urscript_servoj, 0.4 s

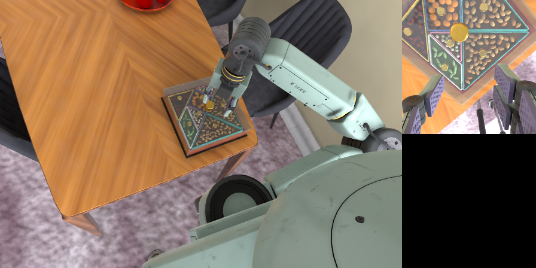R joints 89 104 -62 131 -61 101 88, 518 -105 940, 0 0 -100, -64 -77 0, 56. Torso joints 580. Base. Camera 236 164 1544, 30 -29 -91, -31 -93 19
servoj([1.5579, 1.8068, -1.0775, 2.2883, -1.0606, 1.7627, 1.5356])
rq_move(136)
set_torso([0.580])
set_base([0.000, 0.000, 0.0000])

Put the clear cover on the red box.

halt
